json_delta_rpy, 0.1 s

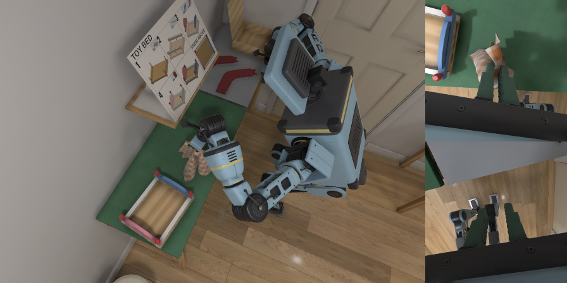R 378 -204 910, 0 0 -100, 1 -100 0, 26. L 515 381 1020, 34 -4 -94, -12 -99 0, 8. Base. Camera 287 863 1965, 15 -48 -86, -91 -40 6

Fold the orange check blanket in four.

{"left": {"position": {"x": -2.6, "y": -14.0, "z": -9.6}, "rotation": {"roll": 1.0, "pitch": 0.7, "yaw": 1.3}, "grip": 0.04}}
